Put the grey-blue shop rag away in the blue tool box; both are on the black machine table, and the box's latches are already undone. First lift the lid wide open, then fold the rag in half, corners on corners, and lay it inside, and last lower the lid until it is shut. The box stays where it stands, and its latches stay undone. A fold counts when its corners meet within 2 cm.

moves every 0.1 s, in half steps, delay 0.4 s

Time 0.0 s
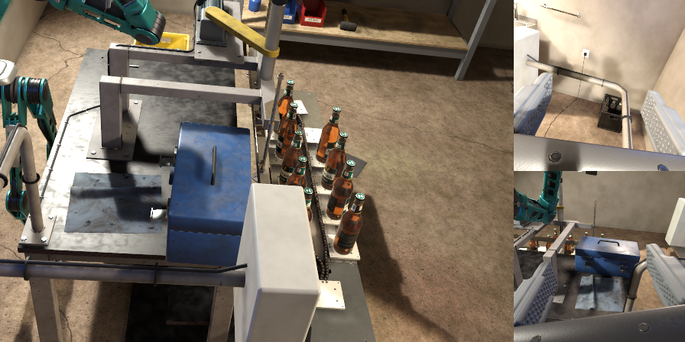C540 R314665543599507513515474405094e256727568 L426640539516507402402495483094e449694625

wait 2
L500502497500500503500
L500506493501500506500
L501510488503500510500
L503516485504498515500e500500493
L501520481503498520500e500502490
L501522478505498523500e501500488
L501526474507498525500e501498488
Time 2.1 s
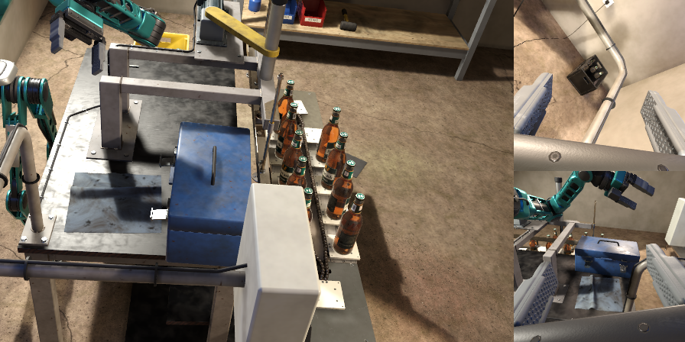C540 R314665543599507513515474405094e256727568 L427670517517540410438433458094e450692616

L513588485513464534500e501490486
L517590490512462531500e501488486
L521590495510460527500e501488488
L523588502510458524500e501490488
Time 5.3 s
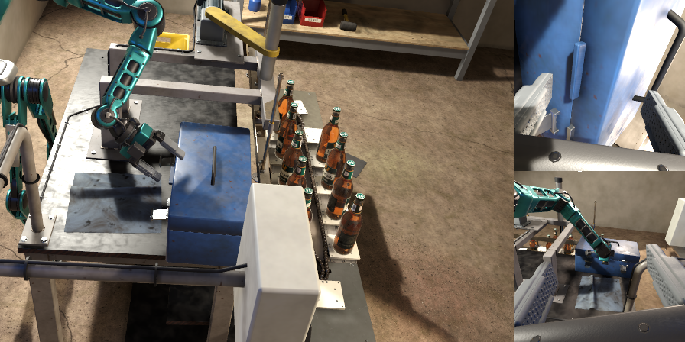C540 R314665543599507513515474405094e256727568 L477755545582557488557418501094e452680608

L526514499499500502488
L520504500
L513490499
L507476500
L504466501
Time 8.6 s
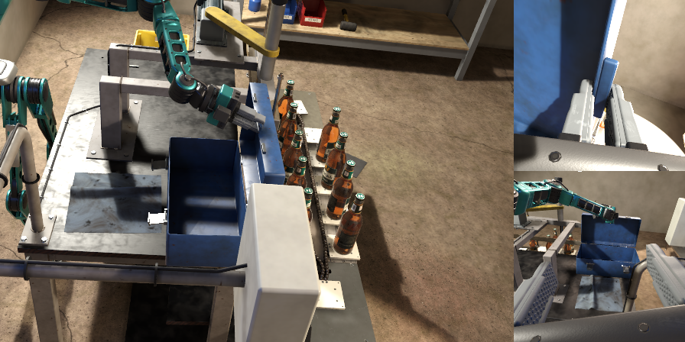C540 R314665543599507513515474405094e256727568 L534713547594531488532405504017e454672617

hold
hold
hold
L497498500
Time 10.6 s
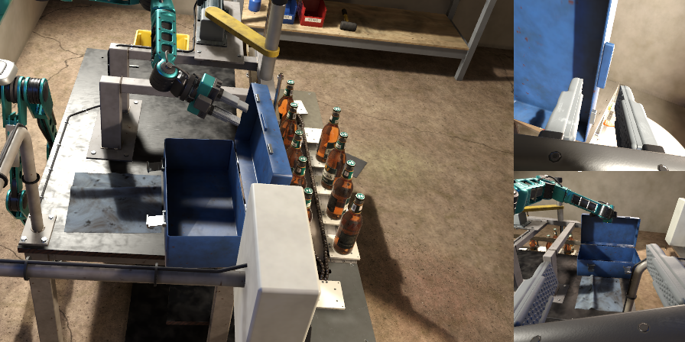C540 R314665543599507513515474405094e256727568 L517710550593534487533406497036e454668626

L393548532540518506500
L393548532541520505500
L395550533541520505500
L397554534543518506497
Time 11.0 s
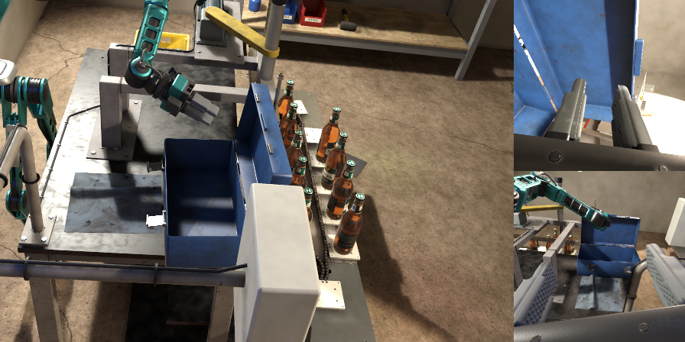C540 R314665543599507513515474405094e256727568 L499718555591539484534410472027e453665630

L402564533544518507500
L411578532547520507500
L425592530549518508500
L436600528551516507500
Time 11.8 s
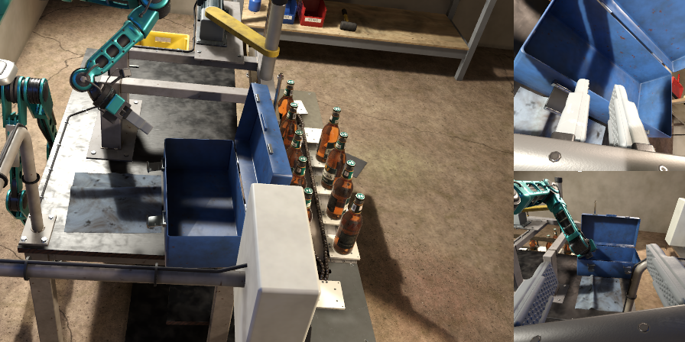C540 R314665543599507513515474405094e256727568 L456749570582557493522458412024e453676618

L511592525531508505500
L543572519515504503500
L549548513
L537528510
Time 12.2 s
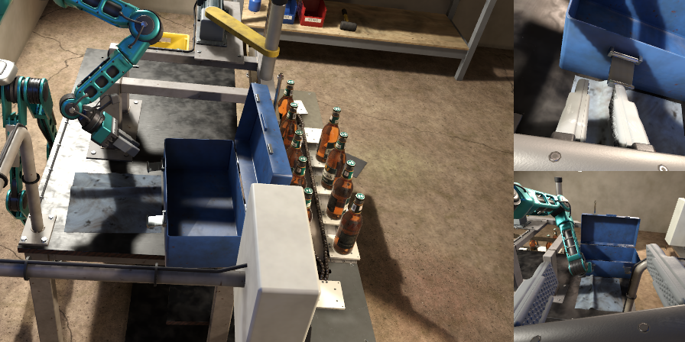C540 R314665543599507513515474405094e256727568 L449774576579561506513493401024e449690605

L519512504
L506504502
L500500500500500500500
hold
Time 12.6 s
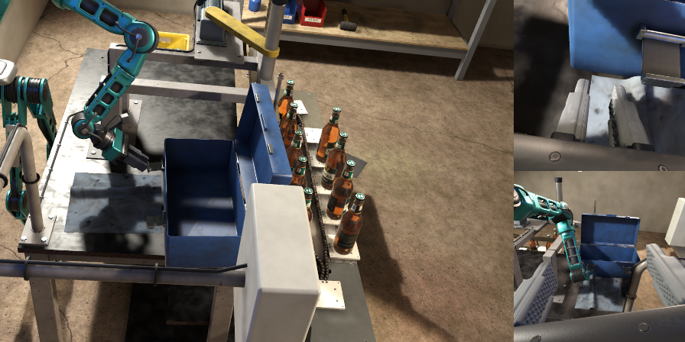C540 R314665543599507513515474405094e256727568 L457785579578561509511500401024e448693605

L501500498
L507510500
L514520501
L516526502
L516526502
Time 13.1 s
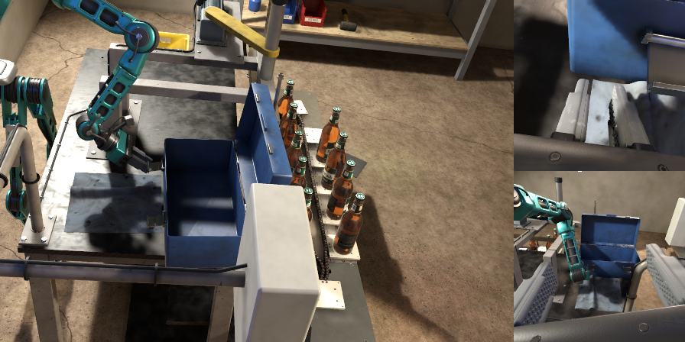C540 R314665543599507513515474405094e256727568 L458786580578562509511500401024e448693606

L516524502
L514520501
L507512500
L503504500500498500500
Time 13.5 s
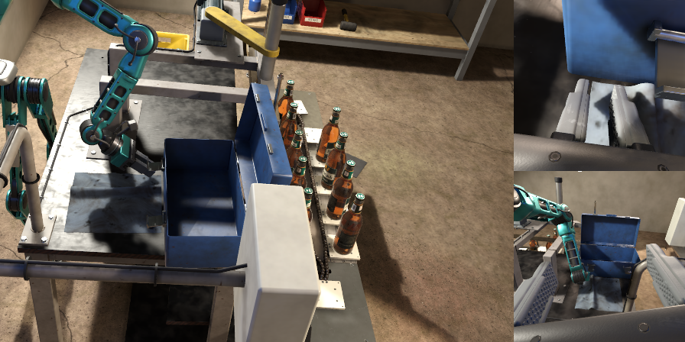C540 R314665543599507513515474405094e256727568 L462791580578561509511500401024e447696605

hold
hold
L500502500500500500476
hold
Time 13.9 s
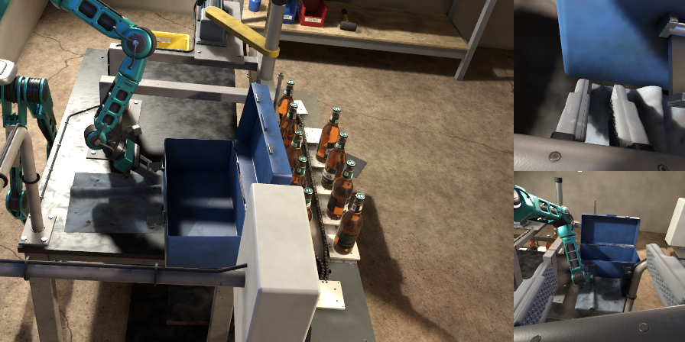C540 R314665543599507513515474405094e256727568 L464794580578561509512500401024e446697604

hold
hold
hold
hold
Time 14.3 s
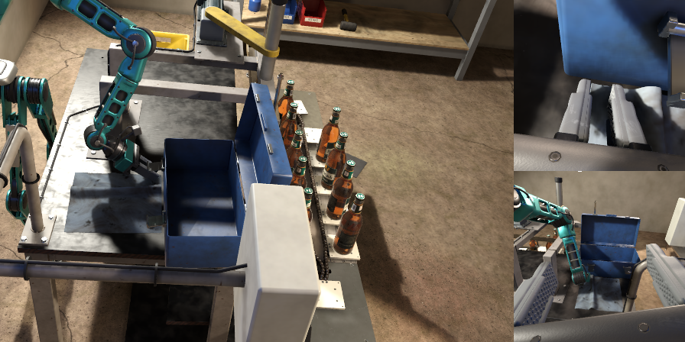C540 R314665543599507513515474405094e256727568 L464794580579561509512500401012e446697604

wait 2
L487486488500504503500
L474470474500506503500
L469458458499508502500
L469456448496512502500
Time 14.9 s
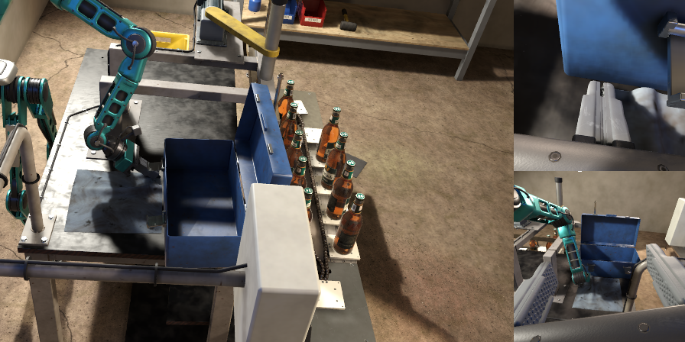C540 R314665543599507513515474405094e256727568 L464794580579561509512500401002e446697604

L474458437492518504500
L480462432491520506500
L492470425490522507500
L503482421490524507500
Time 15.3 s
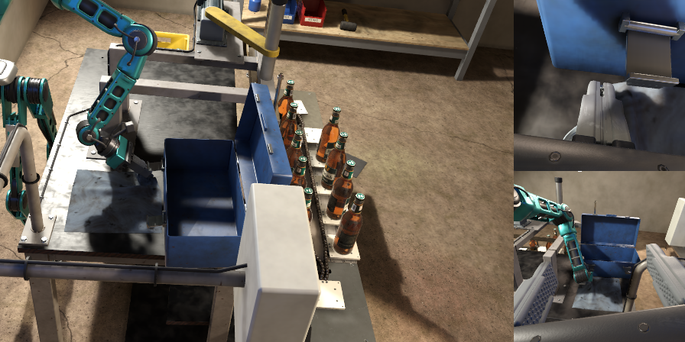C540 R314665543599507513515474405094e256727568 L457785572578563503505499400002e447694604

L512494422488528506500e502488494
L518506424487532508500e502488497
L522520432487536508500
L524530443488536506500
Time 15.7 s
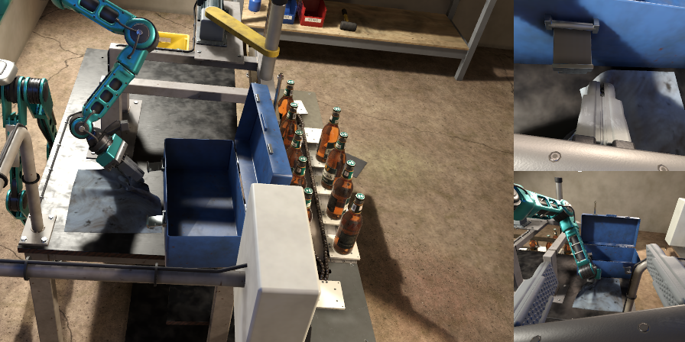C540 R314665543599507513515474405094e256727568 L455779555573566486489491401002e448690603

L526534450489530505500
L529534457489524505500
L530530462490518503500
L531526468492510501500
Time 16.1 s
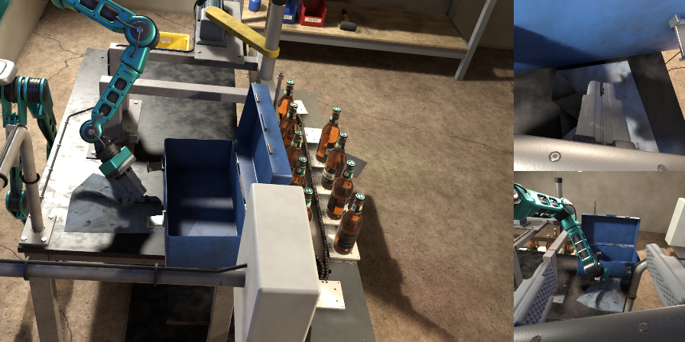C540 R314665543599507513515474405094e256727568 L460783540563567462465481408002e448689603

L528522471493504500500
L525516471494500498500
L523512475495498497500
L521510481495498497500
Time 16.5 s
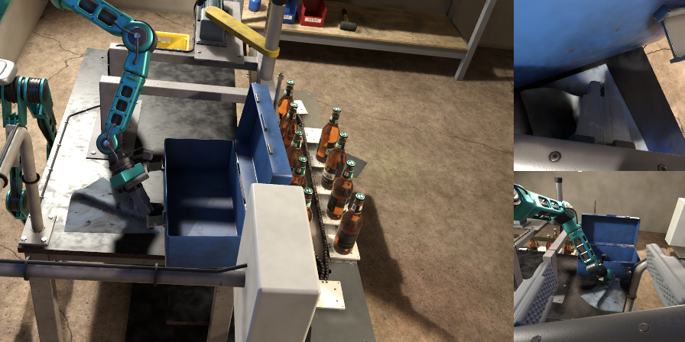C540 R314665543599507513515474405094e256727568 L466789532556566450454475415002e447692602

L513506489
hold
hold
L500500500500500500518
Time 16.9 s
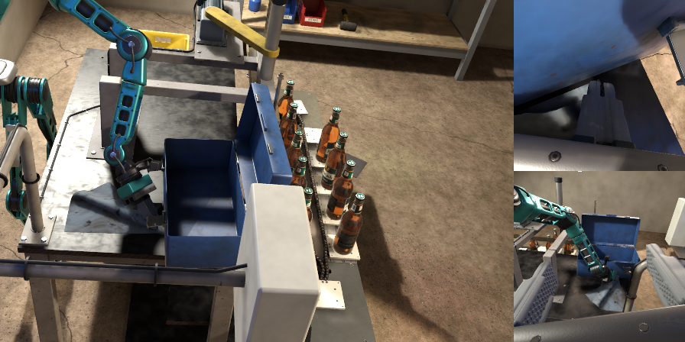C540 R314665543599507513515474405094e256727568 L472792526558562447454472416002e443698597

L500500500
hold
hold
L503500510
L492486519
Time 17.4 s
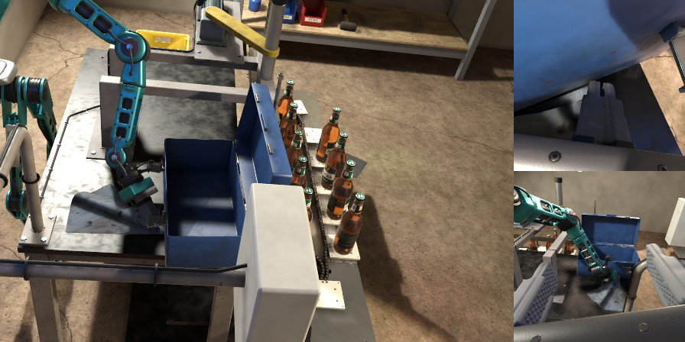C540 R314665543599507513515474405094e256727568 L472793525558562447454472416007e443698597

L477468528503496500500
L453454538506490499500
L435448552511480498500
L421454562518468498500
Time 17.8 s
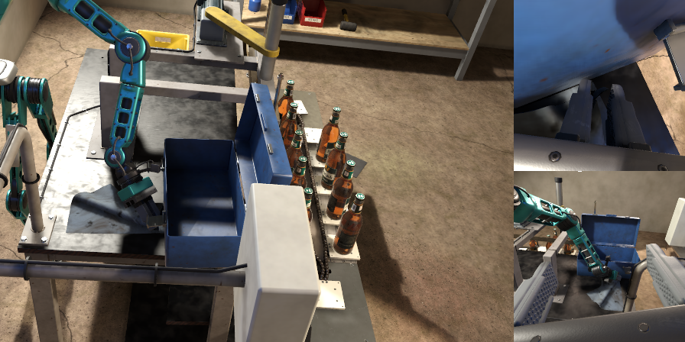C540 R314665543599507513515474405094e256727568 L471792526558562447453471416020e444697598

L411466569524456498500e493500475
L405484577524450500500e482516463
L408502584523450506500e477528464
L416518583519452508500
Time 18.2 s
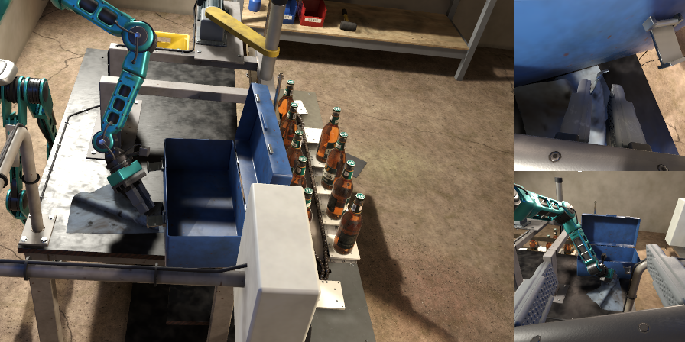C540 R314665543599507513515474405094e256727568 L460782536563565457463477410020e448691602

L428526574513458509500
L444524558509468509500
L462516539508478506500
L482508519505488503500
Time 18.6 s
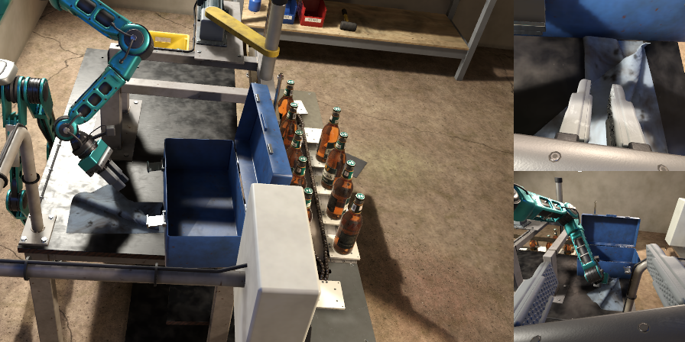C540 R314665543599507513515474405094e256727568 L440779553570571493497493400020e443696595

L494504505
hold
L500500500
L503502500
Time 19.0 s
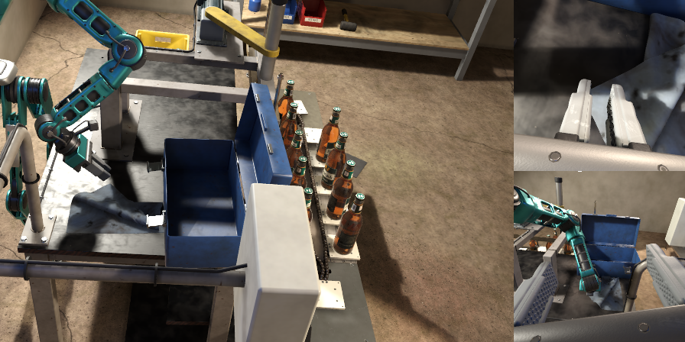C540 R314665543599507513515474405094e256727568 L429783564566574513519500402020e441700593

L507510500
L510520503
L510524503
L512524504
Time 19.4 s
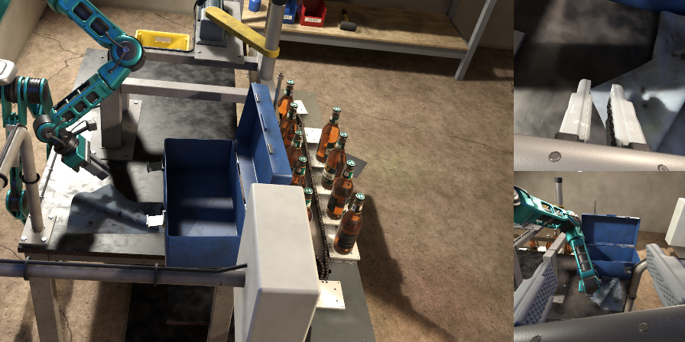C540 R314665543599507513515474405094e256727568 L429784564566574513520500402020e441700593

L512524504
L513526502
L512524501
L509520501
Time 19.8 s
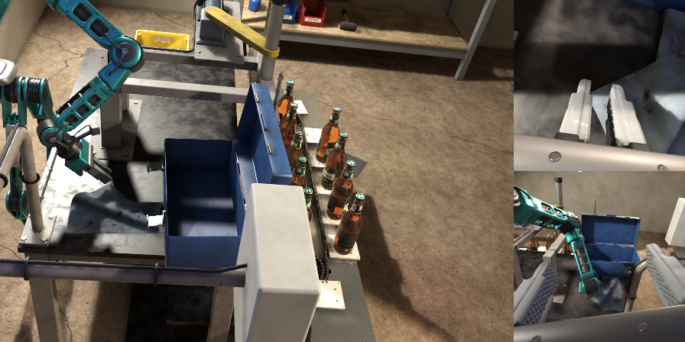C540 R314665543599507513515474405094e256727568 L432789565566574514520500402020e440702594

L504512501
L502504501
L502504501500500500490
L502504501500500500490
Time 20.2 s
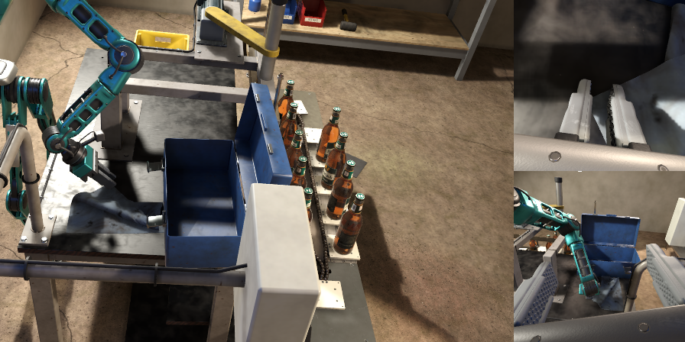C540 R314665543599507513515474405094e256727568 L434794565566574514520500402020e439704594

L502504501500500500490
hold
L500504500499500502494
L500504500499500502495
L499504502500500500495
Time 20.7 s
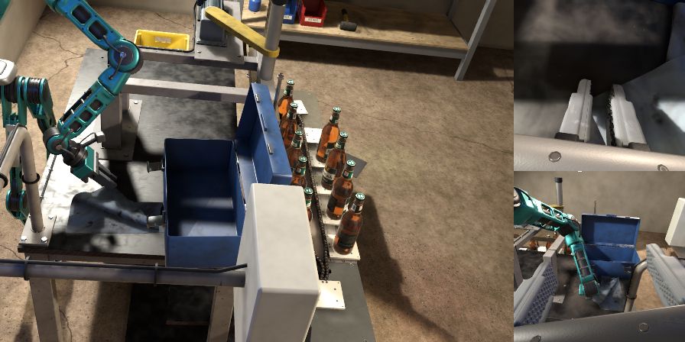C540 R314665543599507513515474405094e256727568 L434794565566574513520500402011e439704594

hold
hold
hold
hold
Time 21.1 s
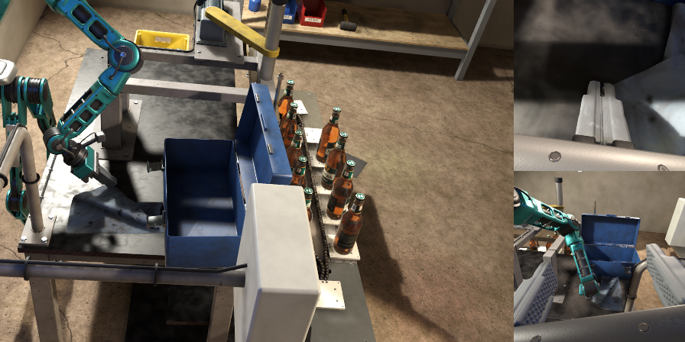C540 R314665543599507513515474405094e256727568 L434794565566574513520500402002e439704594

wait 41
L497484488500516503500
L491464474500534503500
L488452462500548503500
L484452457502556501500
L483460451500558500500
L482470453500560500500e515470506
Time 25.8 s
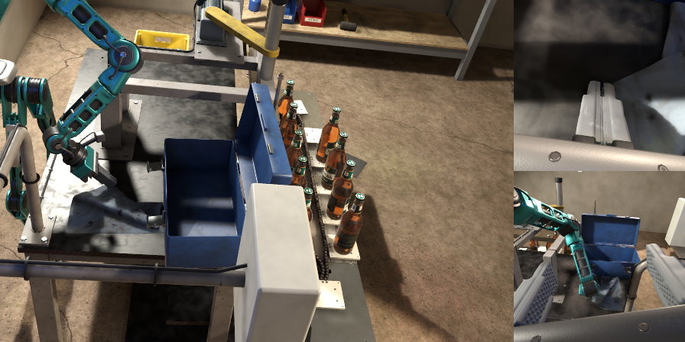C540 R314665543599507513515474405094e256727568 L434791563566574507511500401002e441701595

L481476454500560500500
L478478455497558500500
L477484454497558500500
L478490452497556498500
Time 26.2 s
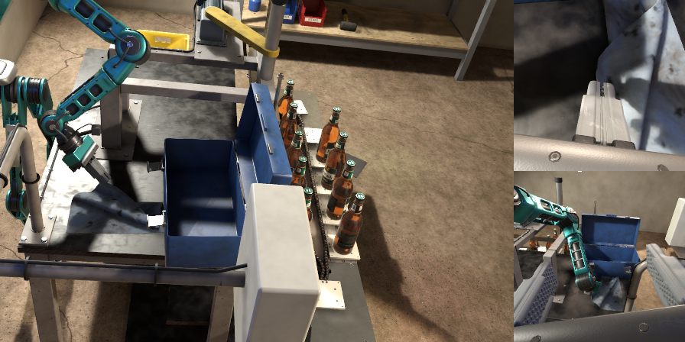C540 R314665543599507513515474405094e256727568 L430782553563575480469500405002e445694596

L478500452494554495500
L476508451491552496500
L477516449491550496500
L477520449488548496500
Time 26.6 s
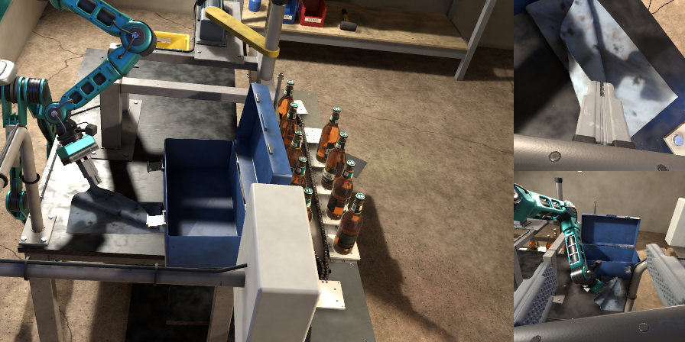C540 R314665543599507513515474405094e256727568 L425778543548574453431499428002e447690600

L477526454488544496500
L475532455491538496500
L479534458494528498500e483520473
L481532462496520499500
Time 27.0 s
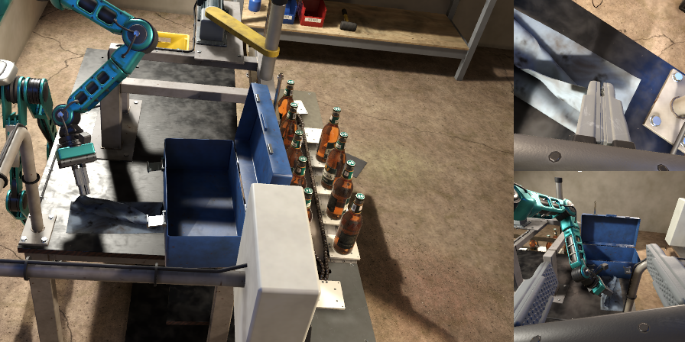C540 R314665543599507513515474405094e256727568 L420780532528569433408499460002e447691600

L483530466497514500500
L484528471497508500500
L486522475498504499500
L490516480500502500500
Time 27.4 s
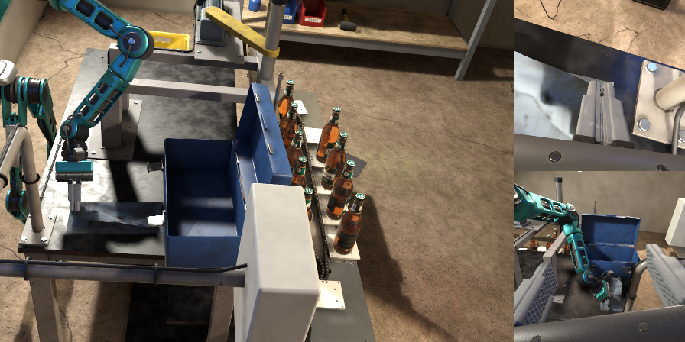C540 R314665543599507513515474405094e256727568 L415787522511564424401499485002e444695595

L495506489
hold
L500500500
hold
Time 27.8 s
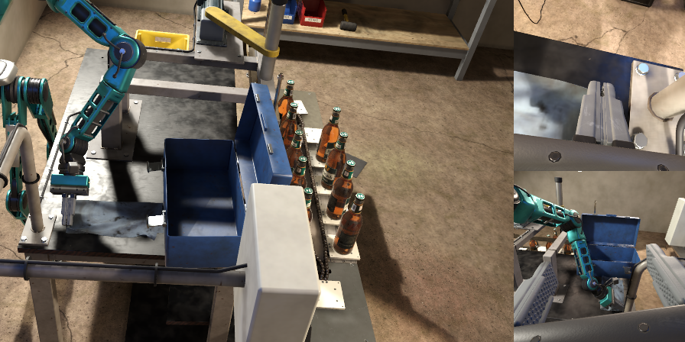C540 R314665543599507513515474405094e256727568 L412792517507563422400499491002e440699591

L500500500500500500518
L500500500
hold
hold
L500498503
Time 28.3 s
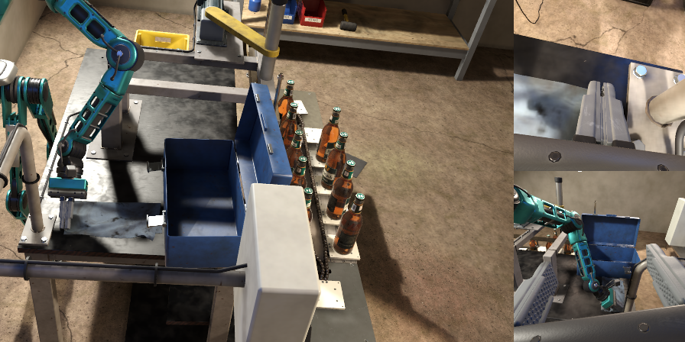C540 R314665543599507513515474405094e256727568 L412793515506563422400499491002e439700590

L500482517
L502464531500496500500
L525454530500480500500
L552454520502462501500
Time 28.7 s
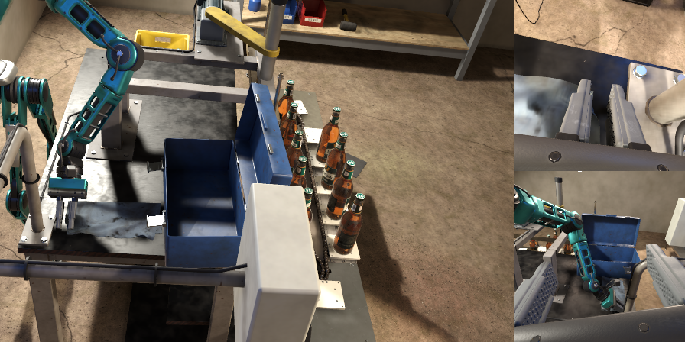C540 R314665543599507513515474405094e256727568 L411793515506563422400499491020e440700590

L571464504502448501500
L582476492503440500500
L587482486501438498500e492496477
L584484486501438498500
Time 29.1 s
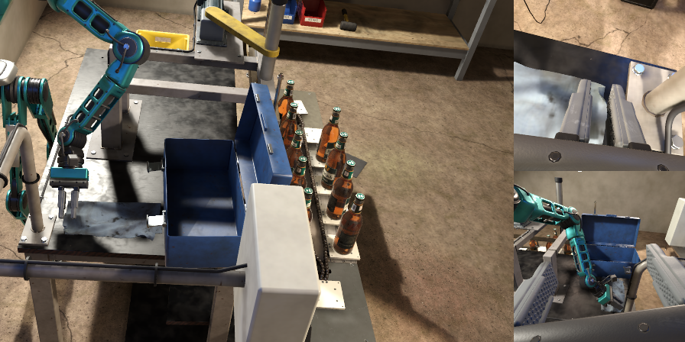C540 R314665543599507513515474405094e256727568 L415785521514563424402499481020e444694595

L581492490502438501500
L579502493502436501500
L576512493501436498500
L572518495501438498503
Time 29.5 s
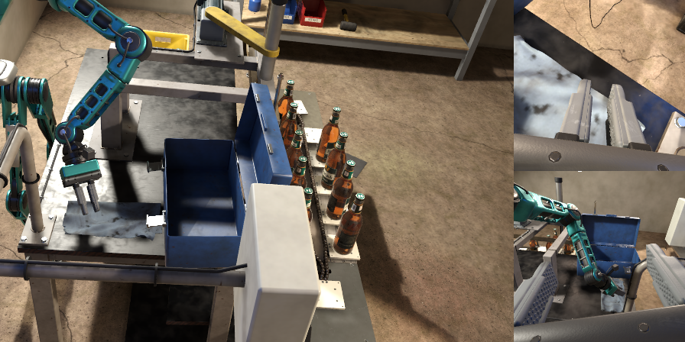C540 R314665543599507513515474405094e256727568 L434779519546564438420500440020e443693592

L566520498500444500500
L556518498500450500500
L543514499500460500500
L528510498500472500500
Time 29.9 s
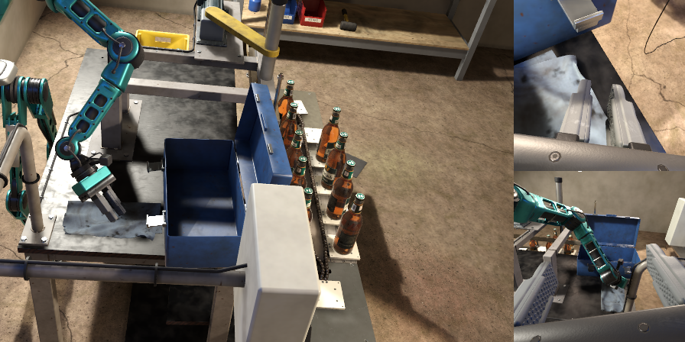C540 R314665543599507513515474405094e256727568 L451780517569564468457500410020e437698584

L514504501500486500500
hold
hold
L508508499
